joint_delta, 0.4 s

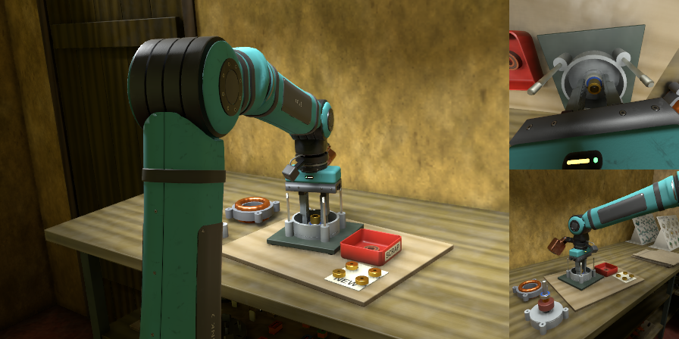R joints -12 9 101 0 70 3, 721 138 48, 0 0 -100, -16 99 0, 31. Camera -375 -445 509, 80 54 -26, 54 -84 -7

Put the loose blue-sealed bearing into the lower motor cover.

R500502503500496619469
